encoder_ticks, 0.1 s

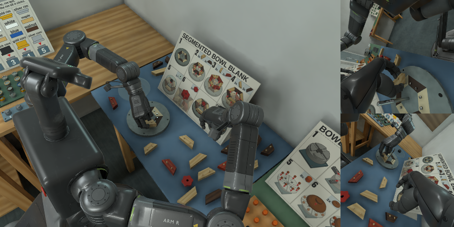R joints 94 51 -62 94 116 -89 -42, 470 -197 162, 0 0 -100, 1 100 0, 28, tips 15 17 125, 15 77 126, 6 44 74, -10 40 66, -21 39 60. L joints 96 49 -87 126 107 -54 -53, 349 49 50, 25 -16 -95, 49 87 -2, 20, tips 16 -29 124, 24 -64 125, 7 -64 125, -10 -43 56, -22 -42 51. Torso joints 206. Base. Camera 59 -530 931, 36 50 -79, 80 -59 -1
3120,2631,1347,3114,3366,1032,1573,28,15,17,125,15,77,126,6,44,74,-10,40,66,-21,39,60,3143,2601,1062,3487,3269,1434,1448,20,16,-29,124,24,-64,125,7,-64,125,-10,-43,56,-22,-42,51,206,0,0,2048

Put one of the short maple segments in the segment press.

3120,2631,1346,3114,3366,1032,1574,29,15,16,125,15,77,126,6,44,74,-10,40,66,-21,39,59,3139,2607,1061,3486,3269,1433,1440,5,19,-55,114,22,-50,121,5,-52,119,-11,-42,56,-21,-41,51,206,0,0,2048
